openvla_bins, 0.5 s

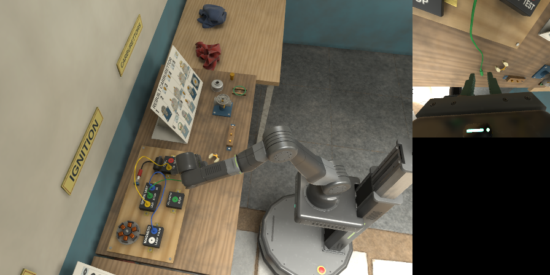R -8 154 1465, 31 25 92, -27 -90 34, 28. Base. Camera 1420, -3 -54 -84

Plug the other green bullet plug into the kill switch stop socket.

155 126 159 114 181 88 65 128 128 128
